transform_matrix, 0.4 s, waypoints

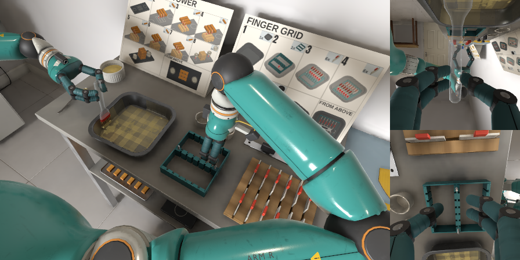R 400 -304 113, 0 1 -100, -97 24 0, 33, tips 0 -26 146, 12 24 147, -12 24 147. L 445 40 168, -25 -94 -23, 96 -26 3, 12, tips 0 16 145, 12 -13 146, -12 -13 146. Camera 68 -328 594, 61 15 -78, 29 -96 4
right matrix: -0.243 -0.970 0.004 0.400 -0.970 0.243 0.007 -0.304 -0.007 -0.003 -1.000 0.113; gripper: 0.033; thumb: 0.000 -0.026 0.146; index: 0.012 0.024 0.147; middle: -0.012 0.024 0.147
left matrix: 0.085 0.964 -0.250 0.445 0.218 -0.263 -0.940 0.040 -0.972 0.025 -0.233 0.168; gripper: 0.012; thumb: 0.000 0.016 0.145; index: 0.012 -0.013 0.146; middle: -0.012 -0.013 0.146

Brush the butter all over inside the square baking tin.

right matrix: -0.243 -0.970 0.004 0.399 -0.970 0.243 0.007 -0.305 -0.008 -0.003 -1.000 0.113
left matrix: 0.078 0.966 -0.248 0.501 0.194 -0.259 -0.946 0.026 -0.978 0.026 -0.207 0.168; gripper: 0.000; thumb: 0.000 -0.012 0.130; index: 0.012 0.007 0.136; middle: -0.012 0.011 0.133
